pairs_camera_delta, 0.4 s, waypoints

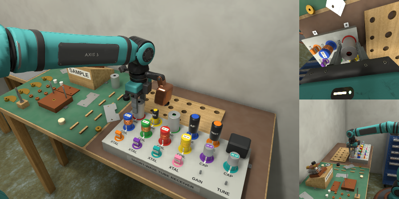R -41 28 819, -3 84 55, 48 -47 74, 42. Camera 598, -1 -81 -59

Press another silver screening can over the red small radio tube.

position x=-2 y=+15 z=+7 rotation rx=+3.5 ry=+1.1 rz=-1.6 grip=-10
